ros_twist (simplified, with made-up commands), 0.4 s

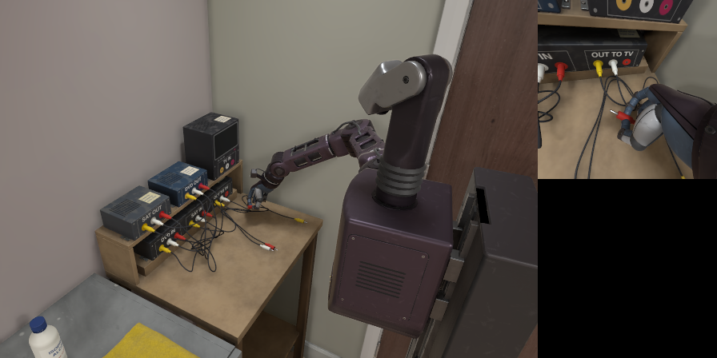R 478 -440 860, 7 46 -89, 65 -69 -30, 0, tips 14 30 90, 18 47 91, 5 38 53, -9 36 47, -18 35 43. Base. Camera 56 538 1619, 30 -80 -51, -93 -37 3

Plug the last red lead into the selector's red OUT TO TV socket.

twist: {linear: {x: 0.114, y: -0.089, z: -0.004}, angular: {x: 0.24, y: 0.00, z: -1.53}}
gripper: {position: 0.000}
thumb: {thumb_x: 0.000, thumb_y: 0.000, thumb_z: 0.000}
index: {index_x: 0.000, index_y: 0.000, index_z: 0.000}
middle: {middle_x: 0.000, middle_y: 0.000, middle_z: 0.000}
ring: {ring_x: 0.000, ring_y: 0.000, ring_z: 0.000}
little: {little_x: 0.000, little_y: 0.000, little_z: 0.000}
cmd_vel: {linear: {x: 0.000, y: 0.000}, angular: {z: 0.000}}
